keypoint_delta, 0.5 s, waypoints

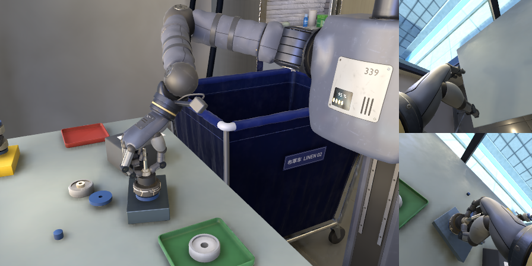R -121 377 657, 0 100 0, -85 0 -53, 8, tips 18 29 107, 19 61 108, 6 43 74, -10 40 66, -22 39 60. L 220 236 212, 0 100 0, 85 0 52, 96, tips 15 12 123, 21 -106 124, 4 -106 125, -13 -107 122, -28 -104 102. Base. Camera 465, 0 39 92, 100 1 0

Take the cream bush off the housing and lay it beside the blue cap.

R500489500494500496508500505t500505499i500496498m500500496r500500495l501501497 L500500500 B500500500
